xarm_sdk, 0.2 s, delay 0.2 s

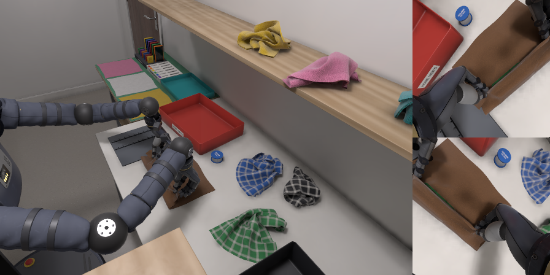R 611 -133 832, -50 -5 -87, 83 26 -49, 0, tips 14 41 125, 22 50 126, 2 51 125, -12 46 122, -27 49 109. L 592 76 832, -50 -4 -87, -87 9 49, 0, tips 15 -40 125, 25 -49 125, 6 -51 126, -10 -43 56, -22 -42 51. Base. Camera 429 -760 1588, 33 71 -62, 91 -42 1
right.set_servo_cartesian([610.9, -132.7, 832.1, -150.3, -5.2, 104.2])
right.set_gripper_position(0)
right.move_thumb(13.9, 41.0, 124.8)
right.move_index(22.4, 49.9, 125.6)
right.move_middle(2.2, 50.7, 125.4)
right.move_ring(-12.5, 46.5, 122.0)
right.move_little(-27.2, 48.9, 109.3)
left.set_servo_cartesian([591.6, 76.2, 832.0, 150.4, -4.9, -93.5])
left.set_gripper_position(0)
left.move_thumb(15.2, -40.1, 125.0)
left.move_index(25.2, -48.6, 125.2)
left.move_middle(6.5, -50.9, 126.3)
left.move_ring(-10.1, -43.0, 56.0)
left.move_little(-22.0, -41.9, 50.6)
base.move(0.0, 0.0, 0.0)

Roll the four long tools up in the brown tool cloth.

right.set_servo_cartesian([614.4, -133.0, 831.0, -150.4, -5.1, 104.2])
right.move_thumb(19.9, 78.2, 105.0)
right.move_index(18.4, 29.6, 115.8)
right.move_middle(4.6, 40.4, 119.6)
right.move_ring(-12.5, 46.4, 122.0)
right.move_little(-27.1, 48.9, 109.3)
left.set_servo_cartesian([594.7, 77.2, 830.5, 150.3, -4.9, -93.5])
left.move_thumb(19.8, -77.5, 104.6)
left.move_index(17.5, -31.2, 116.6)
left.move_middle(4.0, -31.9, 114.3)
left.move_ring(-10.2, -43.3, 56.0)
left.move_little(-21.5, -41.5, 50.8)
